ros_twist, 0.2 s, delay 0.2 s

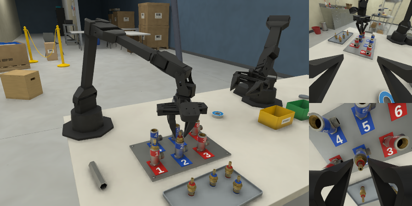R 382 -194 91, 0 0 -100, 23 97 0, 28. L 251 132 159, 34 -86 -37, -92 -39 6, 66. Camera 918 -468 440, -88 30 -37, 33 95 0

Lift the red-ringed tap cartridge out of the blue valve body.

right_twist: {linear: {x: 0.000, y: 0.000, z: 0.000}, angular: {x: -0.01, y: 0.00, z: -2.19}}
right_gripper: {position: 0.028}
left_twist: {linear: {x: 0.000, y: 0.000, z: 0.000}, angular: {x: 0.00, y: 0.00, z: 0.00}}
left_gripper: {position: 0.066}
